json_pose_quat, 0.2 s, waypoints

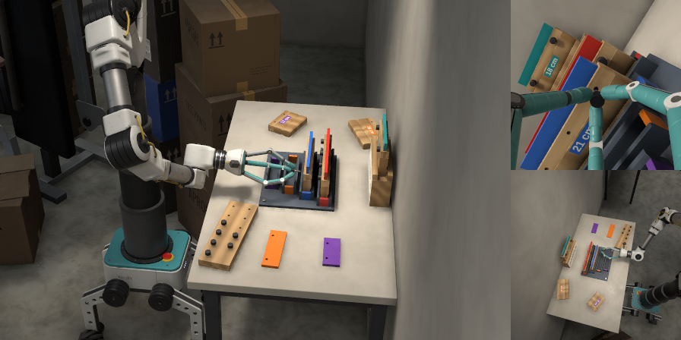R 549 -210 94, 99 2 -10, -10 0 -100, 11, tips 0 -10 199, 11 6 199, -10 6 199. Base. Camera 674 -2067 1381, -10 82 -57, 99 13 0
{"arm": {"position": [0.549, -0.210, 0.094], "rotation": [0.480, -0.529, 0.520, -0.469], "gripper": 0.011, "thumb": [0.000, -0.010, 0.199], "index": [0.011, 0.006, 0.199], "middle": [-0.010, 0.006, 0.199]}, "base": [0.000, 0.000, 0.000]}

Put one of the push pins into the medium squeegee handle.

{"arm": {"position": [0.551, -0.211, 0.094], "rotation": [0.479, -0.527, 0.521, -0.470], "gripper": 0.000, "thumb": [0.000, -0.003, 0.197], "index": [-0.001, 0.001, 0.194], "middle": [0.002, -0.001, 0.194]}}
